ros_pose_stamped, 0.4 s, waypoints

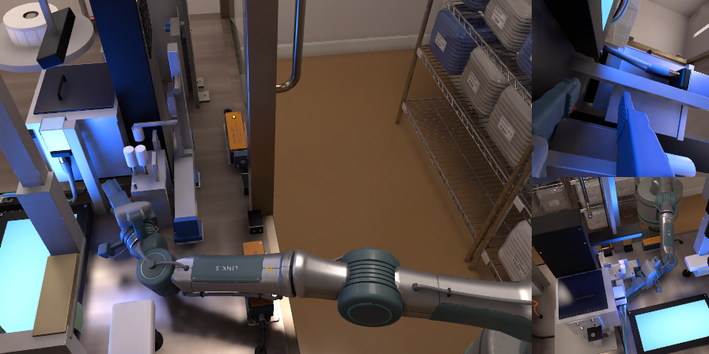R 891 -450 89, 44 -90 3, 0 3 100, 61. Camera 660 264 848, -10 -67 -73, -99 14 0
pose: {position: {x: 0.8906, y: -0.4496, z: 0.0894}, orientation: {x: 0.679, y: 0.161, z: 0.158, w: 0.699}}
gripper: {position: 0.0610}

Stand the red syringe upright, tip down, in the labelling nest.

pose: {position: {x: 0.8909, y: -0.4456, z: 0.0894}, orientation: {x: 0.677, y: 0.170, z: 0.165, w: 0.697}}
gripper: {position: 0.0618}
